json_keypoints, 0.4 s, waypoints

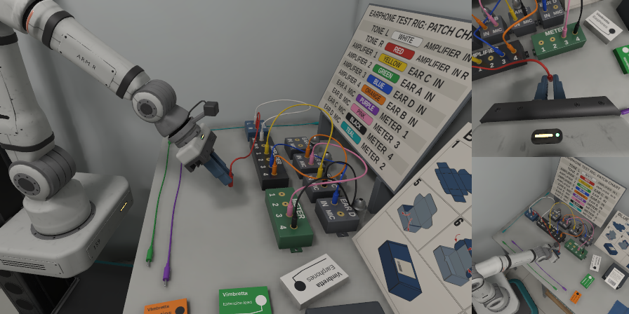R 532 -5 893, 63 0 -78, 2 -100 1, 10. Camera 640 -533 1281, -14 84 -53, 99 15 -1
{"arm": {"points": [457.2, -5.3, 986.7, 532.2, 10.1, 893.0, 532.8, -20.2, 893.4]}}

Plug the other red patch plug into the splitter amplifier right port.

{"arm": {"points": [421.6, 107.6, 965.3, 497.1, 96.6, 872.1, 491.9, 77.1, 872.4]}}
